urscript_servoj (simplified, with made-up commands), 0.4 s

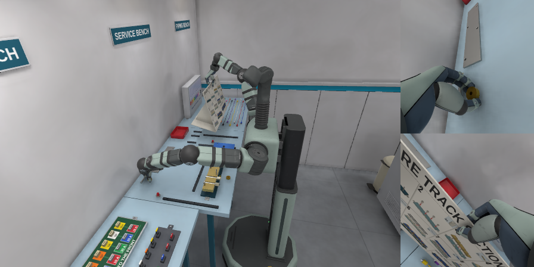R joints 165 21 -15 52 56 -82 -81, 419 -483 385, -25 0 -97, 97 0 -25, 0, tips 13 32 104, 18 42 105, 4 43 105, -10 42 102. L joints 107 19 29 53 -1 -42 -68, 667 177 12, 0 0 -100, -57 82 0, 19, tips 13 -22 104, 20 -54 105, 5 -53 105, -9 -34 55. Torso joints 670. Base. Camera 75 1046 842, 25 -84 -48, -97 -26 -6
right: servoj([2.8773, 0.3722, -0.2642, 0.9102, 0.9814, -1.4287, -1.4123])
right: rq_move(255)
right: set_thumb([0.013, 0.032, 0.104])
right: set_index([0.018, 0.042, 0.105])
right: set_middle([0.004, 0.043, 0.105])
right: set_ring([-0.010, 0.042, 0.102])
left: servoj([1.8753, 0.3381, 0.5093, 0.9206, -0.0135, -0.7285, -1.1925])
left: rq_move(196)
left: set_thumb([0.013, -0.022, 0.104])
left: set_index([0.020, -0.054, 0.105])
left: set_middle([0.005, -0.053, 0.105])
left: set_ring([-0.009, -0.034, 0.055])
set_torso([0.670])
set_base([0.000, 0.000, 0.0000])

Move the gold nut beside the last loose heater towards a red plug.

right: servoj([2.8776, 0.3704, -0.2671, 0.9092, 0.9805, -1.4322, -1.4125])
right: set_thumb([0.014, 0.058, 0.091])
right: set_index([0.016, 0.022, 0.094])
right: set_middle([0.004, 0.040, 0.104])
right: set_ring([-0.010, 0.038, 0.099])
left: servoj([1.8962, 0.3388, 0.5070, 0.9293, -0.0089, -0.7370, -1.1865])
left: rq_move(247)
left: set_thumb([0.015, -0.042, 0.098])
left: set_index([0.018, -0.043, 0.102])
left: set_middle([0.005, -0.045, 0.102])
left: set_ring([-0.009, -0.034, 0.052])
set_base([0.000, 0.000, -0.0001])
